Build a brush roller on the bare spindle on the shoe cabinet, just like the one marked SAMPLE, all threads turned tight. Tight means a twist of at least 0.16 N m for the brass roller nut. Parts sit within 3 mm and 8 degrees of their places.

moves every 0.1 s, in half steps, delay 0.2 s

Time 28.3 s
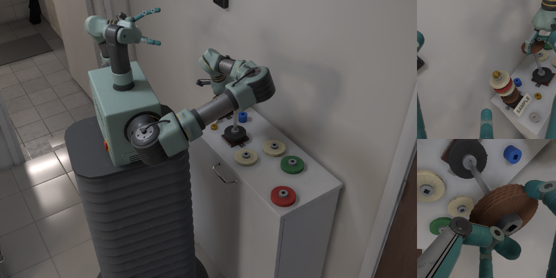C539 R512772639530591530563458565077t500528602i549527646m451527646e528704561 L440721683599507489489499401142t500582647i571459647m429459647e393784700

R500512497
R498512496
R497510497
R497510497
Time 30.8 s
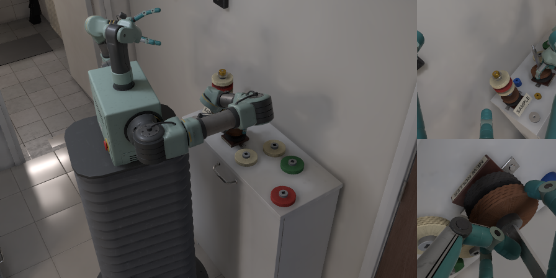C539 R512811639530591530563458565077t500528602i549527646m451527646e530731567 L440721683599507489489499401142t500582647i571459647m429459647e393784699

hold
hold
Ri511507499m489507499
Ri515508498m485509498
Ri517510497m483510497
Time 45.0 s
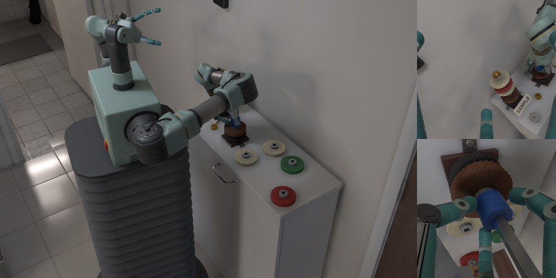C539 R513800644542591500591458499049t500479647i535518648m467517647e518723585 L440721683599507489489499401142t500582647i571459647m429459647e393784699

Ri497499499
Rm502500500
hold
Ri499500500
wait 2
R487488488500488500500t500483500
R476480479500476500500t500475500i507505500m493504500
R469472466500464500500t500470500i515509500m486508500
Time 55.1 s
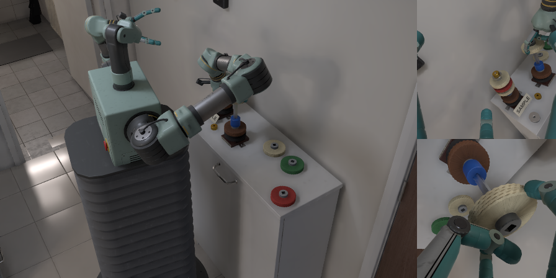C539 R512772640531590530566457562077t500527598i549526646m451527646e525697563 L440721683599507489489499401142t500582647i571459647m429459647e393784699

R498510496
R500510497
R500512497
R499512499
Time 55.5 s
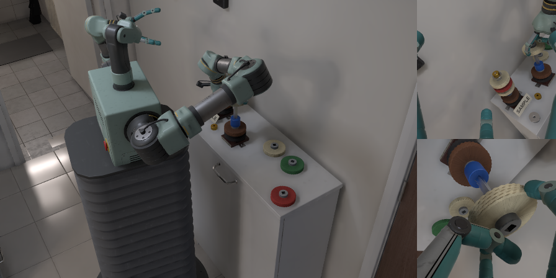C539 R512774640531590530566457562077t500527598i549526646m451527646e525698563 L440721683599507489489499401142t500582647i571459647m429459647e393784699

R497512497
R497508497
R498504496
hold
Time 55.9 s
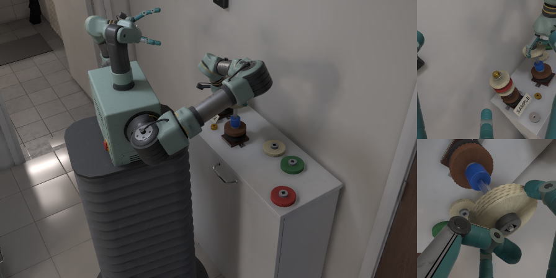C539 R512776640531590530566457562077t500527598i549527646m451527646e526700564 L440721683599507489489499401142t500582647i571459647m429459647e393784699

hold
hold
hold
R499514499
R497534497
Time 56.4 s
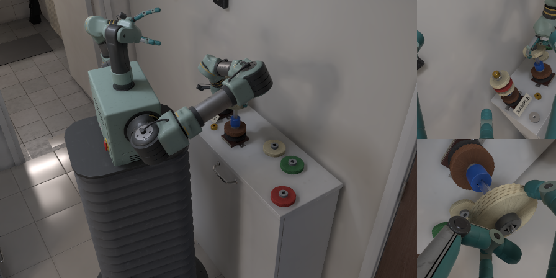C539 R512778640531590530566457562077t500527598i549527646m451527646e526700564 L440721683599507489489499401142t500582647i571459647m429459647e393784699

R497558497e507550519
R498572496
R498570496
R498562496
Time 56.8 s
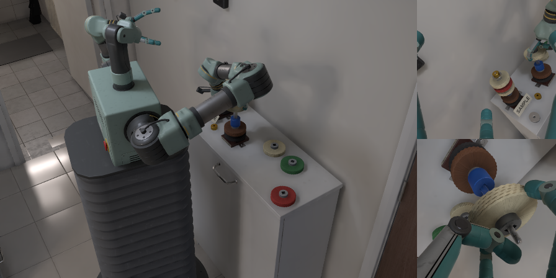C539 R512781640531590530566457562077t500527598i549527646m451527646e526704565 L440721683599507489489499401142t500582647i571459647m429459647e393784699

R498544496
R498528496
R500514497
hold
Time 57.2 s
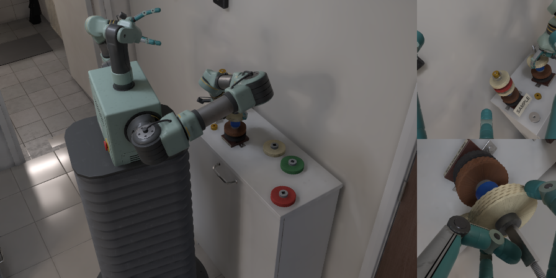C539 R512794640531590530566457562077t500527598i549527646m451527646e528712567 L440721683599507489489499401142t500582647i571459647m429459647e393784699

R497500497
hold
hold
hold
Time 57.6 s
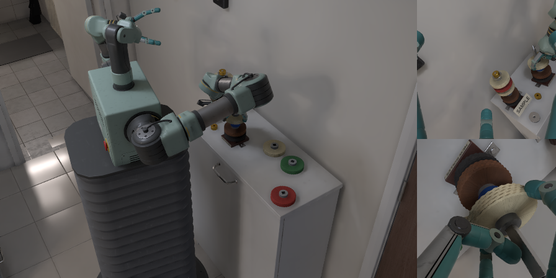C539 R512796640531590530566457562077t500527598i549527646m451527646e528713568 L440721683599507489489499401142t500582647i571459647m429459647e393784699

Rt500501504i511507499m489507499
Rt500501505i515509498m485509498
Ri517509497m483509497
R500498497i511506498m489506498
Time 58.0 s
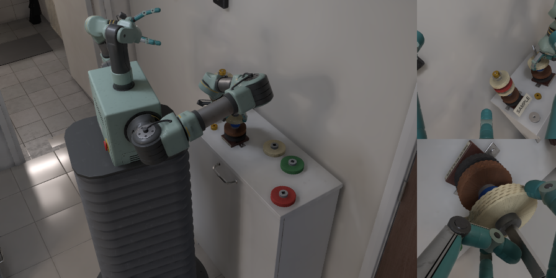C539 R512796640531590530566457562077t500527598i549527646m451527646e528713568 L440721683599507489489499401142t500582647i571459647m429459647e393784699

Ri500500501m500500501
Ri495498502m505498502
Rt500500496i493497502m506497502
Rt500499496m504498501
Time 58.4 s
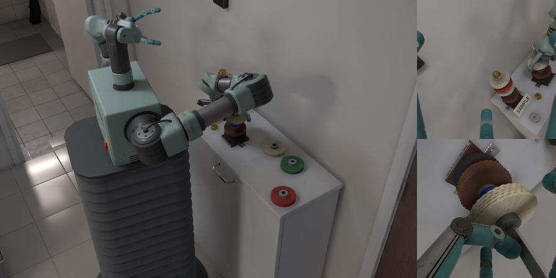C539 R512796640531590530566457562102t500528603i565536644m435537644e528713568 L440721683599507489489499401142t500582647i571459647m429459647e393784699

hold
Rt500499498
hold
hold
hold
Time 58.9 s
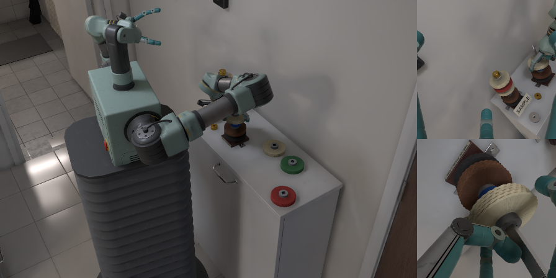C539 R512796640531590530566457562092t500527598i559533646m441534646e528713568 L440721683599507489489499401142t500582647i571459647m429459647e393784699

R492476482500504500500
R487452461500508500500t500501501
R489432428500512500500
R499430402500514500500t500501502
R518444382500516500500t500501502
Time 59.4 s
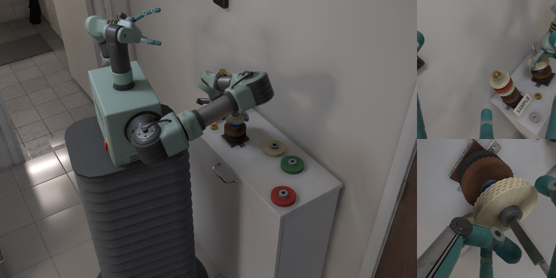C539 R511792637532590529567457560093t500527598i559533646m441534646e528711567 L440721683599507489489499401142t500582647i571459647m429459647e393784699

R533462371500516500500t500500501
R549482369499514501500t500499498
R557498368497512500500e529500370
R564510372497510500500
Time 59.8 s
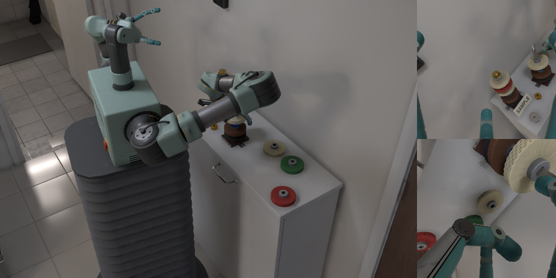C539 R514783618534590526572457554093t500528600i559533646m441534646e531702552 L440721683599507489489499401142t500582647i571459647m429459647e393784699

R566518376499510499500t500499499
R568526378500510500500
R569532379500512500500
R569538379500512500500
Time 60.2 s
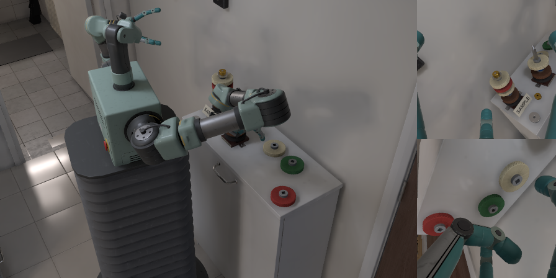C539 R525785597536590524575457550092t500527598i559533646m441534646e536702530 L440721683599507489489499401142t500582647i571459647m429459647e393784699

R568544383500514500500t500501500
R565552386500516500500t500501501
R564562391499518499500
R559572399499520499500t500501502
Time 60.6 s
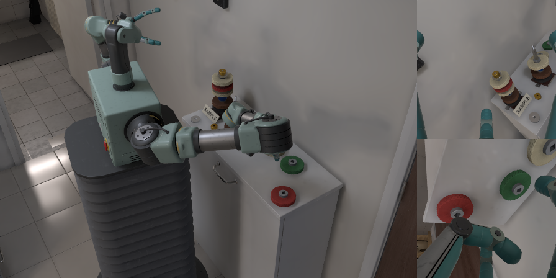C539 R537792577537590521579457545092t500527598i559533646m441534646e535708507 L440721683599507489489499401142t500582647i571459647m429459647e393784699

R551576411499522499500t500501502
R538572432500522500500
R526558453500518500500t500499498
R513536474
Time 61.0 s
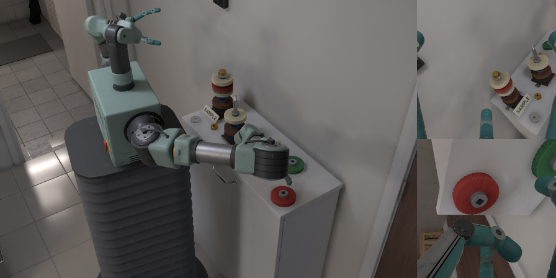C539 R547804561539591517583457535093t500528600i559533646m441534646e532717491 L440721683599507489489499401142t500582647i571459647m429459647e393784699

hold
hold
R499498499
hold
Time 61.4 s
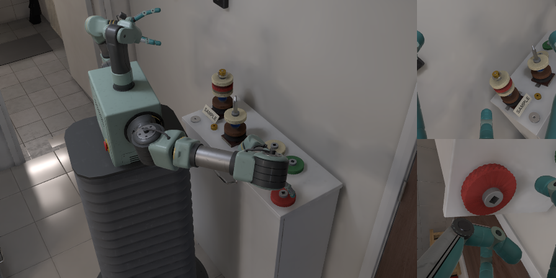C539 R550810557540591514585458530092t500527598i559533646m441534646e531722487 L440721683599507489489499401142t500582647i571459647m429459647e393784699

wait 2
Rt500500501
hold
Rt500501502
R500498500t500501502
hold
Rt500499498
hold
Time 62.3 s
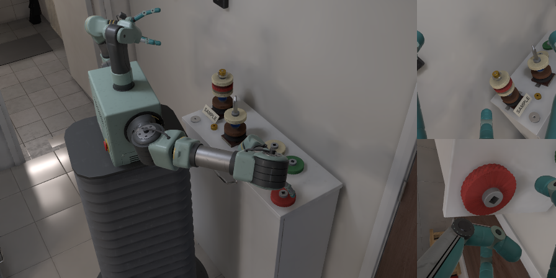C539 R550810557540591514585458530093t500528600i559533646m441534646e531723487 L440721683599507489489499401142t500582647i571459647m429459647e393784699

hold
R497518497t500500499
R496538496
R496558496e504558504
R498562496
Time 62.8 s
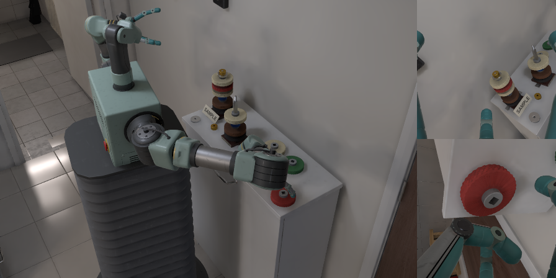C539 R550811557540591514585458530092t500527598i559533646m441534646e531723487 L440721683599507489489499401142t500582647i571459647m429459647e393784699

R498554496t500500501
R498542496
Rt500500502
R497510500t500501502
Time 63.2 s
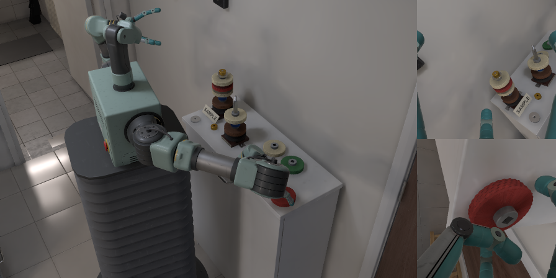C539 R550821557540591514585458530092t500527598i559533646m441534646e532732488 L440721683599507489489499401142t500582647i571459647m429459647e393784699

Rt500501502
hold
Rt500499498
Rt500499497
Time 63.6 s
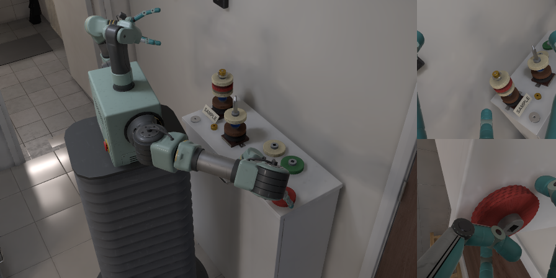C539 R550824557540591514585458530093t500528601i559533646m441534646e532734489 L440721683599507489489499401142t500582647i571459647m429459647e393784699

Ri488493501m512493501
hold
Ri489494500m511494500
Ri493497499m508496499
Rt500500501i489496499m511495499
Ri486496499m514495499
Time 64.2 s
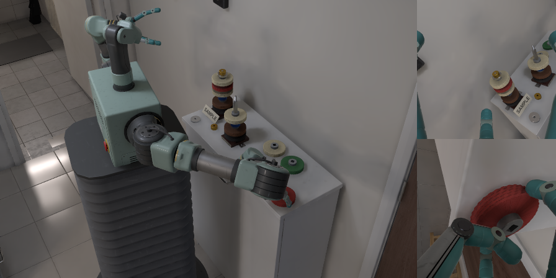C539 R550824557540591514585458530079t500527597i550528647m449528647e532734489 L440721683599507489489499401142t500582647i571459647m429459647e393784699

Ri482496499m518496499
Rt500500502i479497499m521497499
Ri478499499m522499499
Rt500501502i478500498m523501498
hold
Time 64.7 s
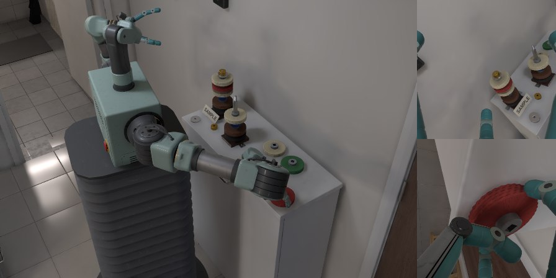C539 R550824557540591514585458530077t500527599i549526646m451526646e532734489 L440721683599507489489499401142t500582647i571459647m429459647e393784699

hold
R496470504501498499500
R491440513501494499500
R486404528501490499500
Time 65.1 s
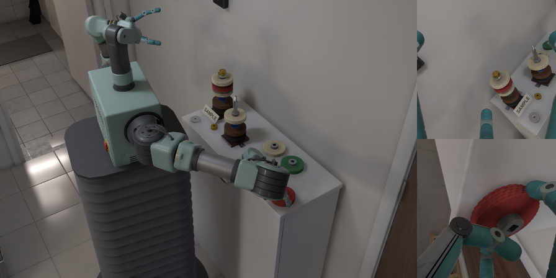C539 R550824557540591514585458530079t500528601i550528646m451528646e532734489 L440721683599507489489499401142t500582647i571459647m429459647e393784699

R479386541500488500500
R473378554499486501500
R468380565499486501500
R464388575500486500500
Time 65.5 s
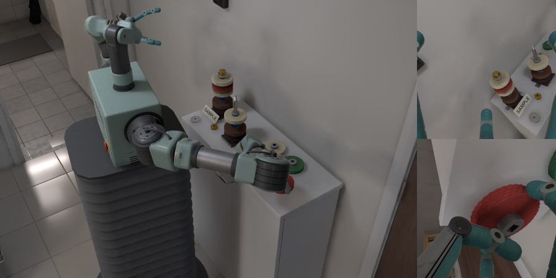C539 R548811561540590516584457534079t500528601i550528646m451529646e532726489 L440721683599507489489499401142t500582647i571459647m429459647e393784699

R459394584500488500500
R456404593500488500500
R453414600500490500500
R450424606500490500500
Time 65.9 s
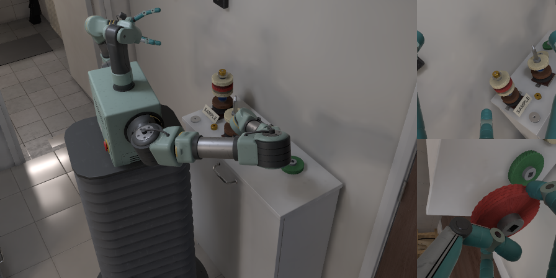C539 R542791575538590519581457541079t500528601i550528646m452529646e534713498 L440721683599507489489499401142t500582647i571459647m429459647e393784699

R446432610500492500500
R446440613500492500500
R445446617500492500500
R445450617500492500500
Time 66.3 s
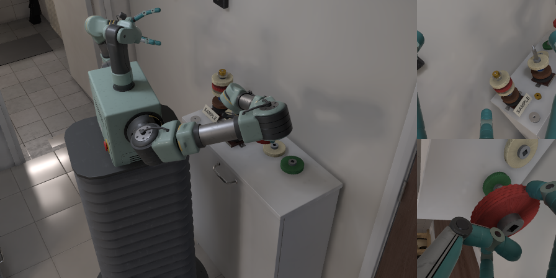C539 R535779590537590521578457545079t500528601i550528646m452529646e535703516 L440721683599507489489499401142t500582647i571459647m429459647e393784699

R444454619503490500500
R444458619503488500500
R444464619503484500500
R443470616500482500500
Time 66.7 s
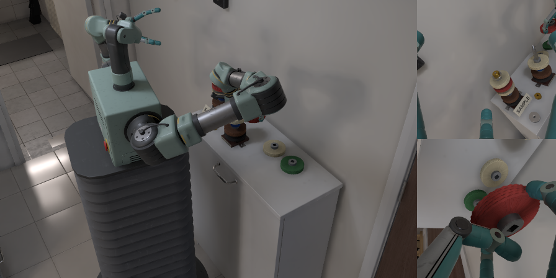C539 R524770613536591523576457549079t500528601i550528646m452529646e533696537 L440721683599507489489499401142t500582647i571459647m429459647e393784699

R446480610500478500500
R455492589501478499500
R466502564503480500500
R480504534503486500500
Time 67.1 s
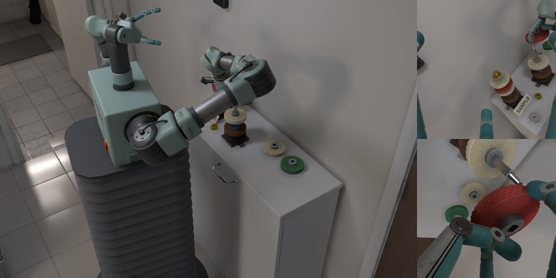C539 R515766633533591526570458557079t500528601i550528646m452529646e527694555 L440721683599507489489499401142t500582647i571459647m429459647e393784700

hold
hold
hold
hold
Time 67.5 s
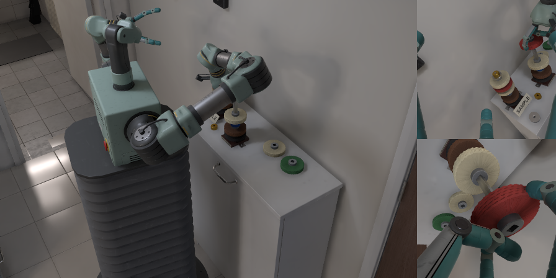C539 R512767639531590529566457562079t500528601i550528646m452529646e525695562 L440721683599507489489499401142t500582647i571459647m429459647e393784700

hold
R499502499
R498506496
R498510496
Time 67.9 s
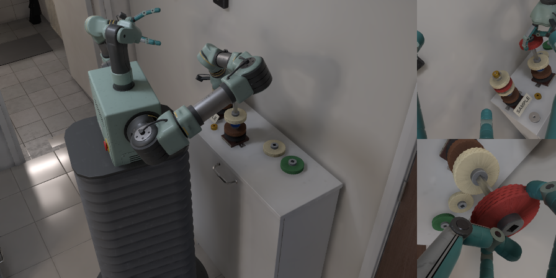C539 R512767639531590529566457562079t500528601i550528646m452529646e525695562 L440721683599507489489499401142t500582647i571459647m429459647e393784700

R498510496
R500512497500502500500
R498512496
R498512496
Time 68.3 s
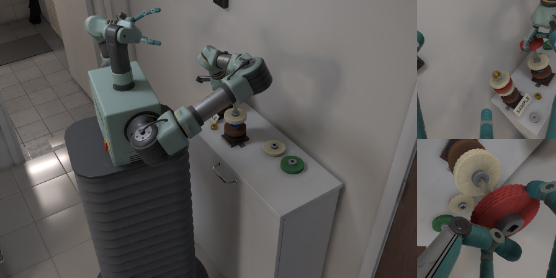C539 R512769639531590529566457562079t500528601i550528646m452529646e525696562 L440721683599507489489499401142t500582647i571459647m429459647e393784700

R498510496
R498510496
R500512497
R498512496
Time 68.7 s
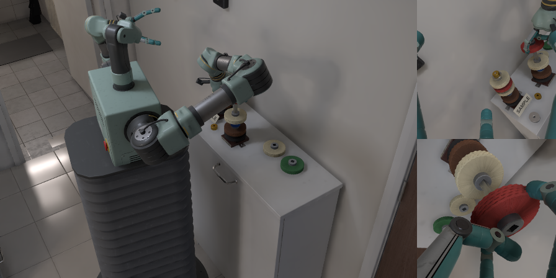C539 R512771639531590529566457562079t500528601i550528646m452529646e525698563 L440721683599507489489499401142t500582647i571459647m429459647e393784700

R498512496
R497512497
R497512497
R499512499
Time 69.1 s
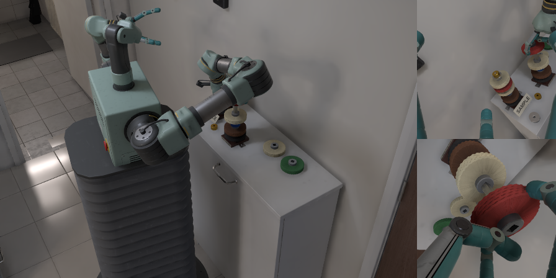C539 R512774639531590529566457561079t500528601i550528646m452529646e526699563 L440721683599507489489499401142t500582647i571459647m429459647e393784700

R500510497
R500510497
R500512497
R500512497
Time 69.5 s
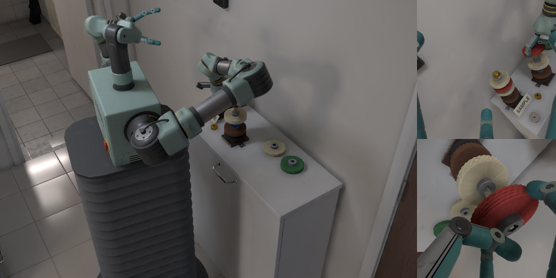C539 R512776639531590529566457562079t500528601i550528646m452529646e526700564 L440721683599507489489499401142t500582647i571459647m429459647e393784700

hold
hold
hold
hold
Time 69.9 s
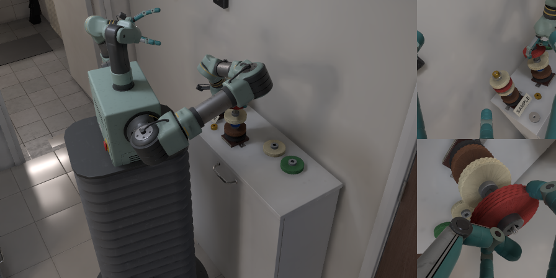C539 R512778639531590529566457562079t500528601i550528646m452528646e526702564 L440721683599507489489499401142t500582647i571459647m429459647e393784700

R500516497
R500534497
R497550497
R497550497
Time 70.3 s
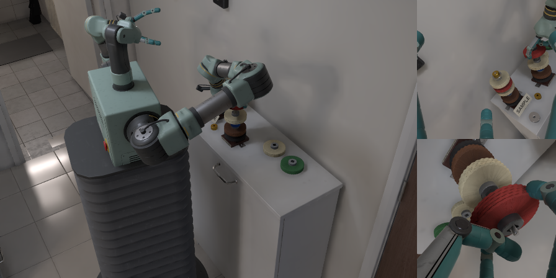C539 R512779639531590529566457561079t500528601i550528646m452528646e526702564 L440721683599507489489499401142t500582647i571459647m429459647e393784700

R497542497
R498528496
R498516496
hold
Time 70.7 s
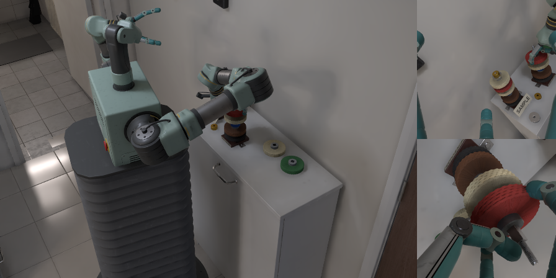C539 R511787639531590529566457562079t500528601i550528646m452529646e527707566 L440721683599507489489499401142t500582647i571459647m429459647e393784700

hold
hold
hold
Rt500500502i510506500m490506500
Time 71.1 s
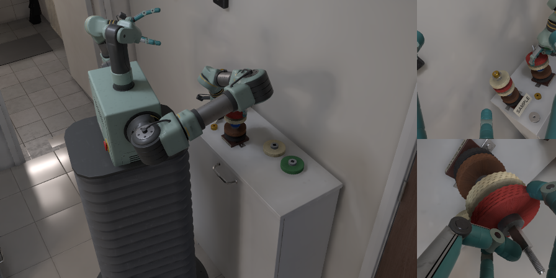C539 R511789639532590529566457561079t500528601i550529646m452529646e527709567 L440721683599507489489499401142t500582647i571459647m429459647e393784700

Ri513507499m488507499
Ri515508497m485508497
Ri510505498m490505498
Ri500500501m499500501
Ri496498502m503498502
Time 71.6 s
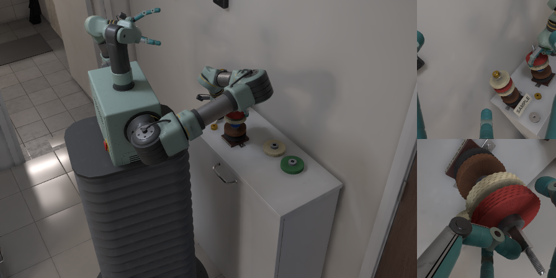C539 R511789639532590529566457561092t500528602i558534646m444534646e527709567 L440721683599507489489499401142t500582647i571459647m429459647e393784700

Rt500500497i494497502m504497502
Rt500499497
Rt500499497
Rt500499497m501499500
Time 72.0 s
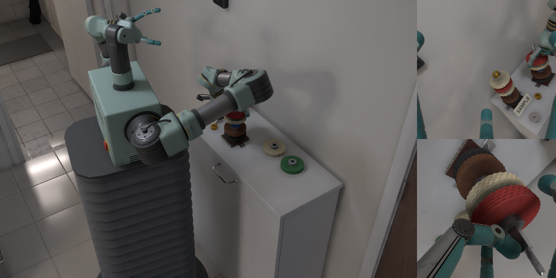C539 R511789639531590529566457561095t500528602i560535646m440535646e527709567 L440721683599507489489499401142t500582647i571459647m429459647e393784700

hold
Rt500500499
hold
Rt500500501
Rt500500501
Rt500500502
R498498496
Rt500501502
hold
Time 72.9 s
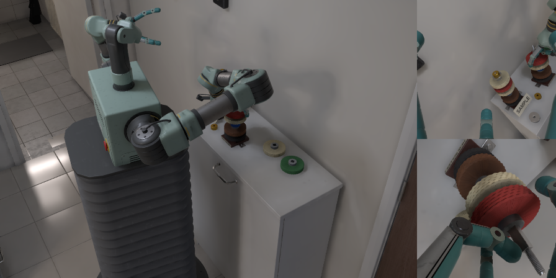C539 R511789639531590529566457561092t500527599i559534647m442534647e527709567 L440721683599507489489499401142t500582647i571459647m429459647e393784700

Rt500500498
R498496496t500499497
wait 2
R495472487500496500500
R492446476500494500500e504472474
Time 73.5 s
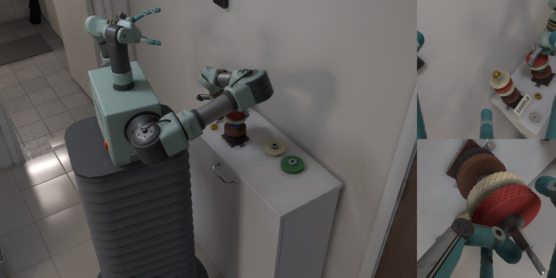C539 R511789639531590529566457561092t500527598i559534647m442534647e527709567 L440721683599507489489499401142t500582647i571459647m429459647e393784700

R494412459501490499500e506446449
R503396446501488499500t500500501
R534396439501486499500
R562412437501486499500
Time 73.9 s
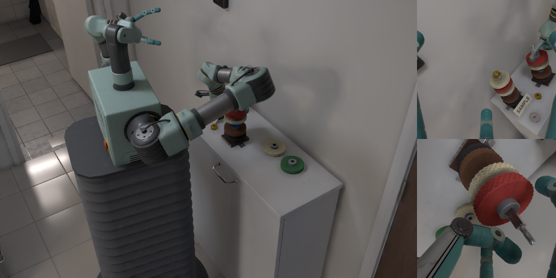C539 R511780635531590531564457564092t500527598i559534647m442534647e528705563 L440721683599507489489499401142t500582647i571459647m429459647e393784700

R594446444501488499500t500501501
R612482453501490499500t500501502
R620524463500492500500t500501501
R613556470500492500500t500499498
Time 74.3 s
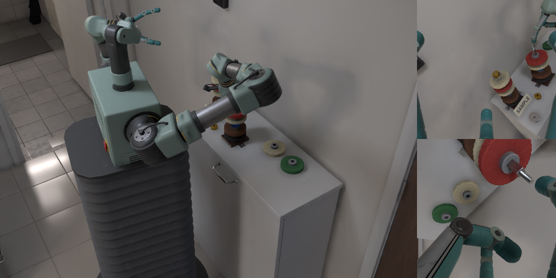C539 R519767627529590533559456568092t500527599i559534647m442534647e531696546 L440721683599507489489499401142t500582647i571459647m429459647e393784700

R598584475501494499500
R581602479501494499500
R563614481501494499500
R552622485501494499500
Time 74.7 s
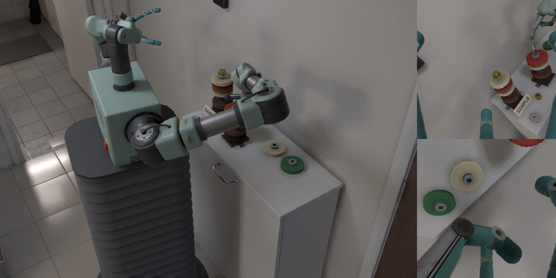C539 R540777622527590535555456570092t500527598i559534647m442534647e535703534 L440721683599507489489499401142t500582647i571459647m429459647e393784700

R540624488501494499500
R532620491501494499500
R519602493t500500501
R513578495501496499500
